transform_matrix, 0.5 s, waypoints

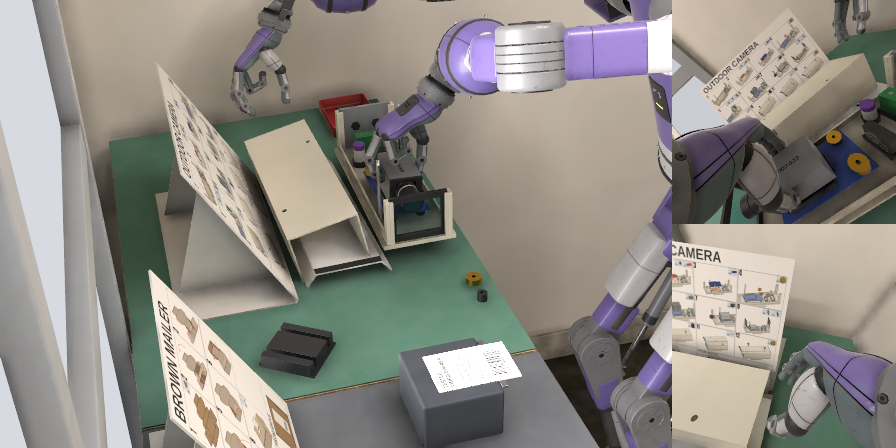R 654 -349 98, -18 42 -89, 96 -10 -24, 52, tips 15 13 124, 24 80 125, 7 81 125, -10 41 66. L 481 -66 70, 3 7 -100, -100 1 -3, 50, tips 15 -15 124, 23 -80 126, 7 -80 125, -10 -43 55. Base. Camera 900 1457 959, -17 -83 -53, -97 23 -6
right matrix: 0.194 0.964 -0.181 0.654 0.902 -0.103 0.420 -0.349 0.386 -0.245 -0.889 0.098; gripper: 0.052; thumb: 0.015 0.013 0.124; index: 0.024 0.080 0.125; middle: 0.007 0.081 0.125; ring: -0.010 0.041 0.066
left matrix: -0.006 -1.000 0.031 0.481 -0.998 0.008 0.070 -0.066 -0.070 -0.030 -0.997 0.070; gripper: 0.050; thumb: 0.015 -0.015 0.124; index: 0.023 -0.080 0.126; middle: 0.007 -0.080 0.125; ring: -0.010 -0.043 0.055
base: 0.000 0.000 0.000

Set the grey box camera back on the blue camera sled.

right matrix: 0.194 0.964 -0.181 0.653 0.902 -0.103 0.420 -0.349 0.386 -0.245 -0.889 0.098; index: 0.024 0.081 0.125; ring: -0.010 0.041 0.065
left matrix: -0.006 -1.000 0.031 0.480 -0.997 0.008 0.070 -0.067 -0.071 -0.030 -0.997 0.060; gripper: 0.035; thumb: 0.019 -0.049 0.115; index: 0.023 -0.065 0.123; middle: 0.007 -0.066 0.122; ring: -0.010 -0.043 0.056
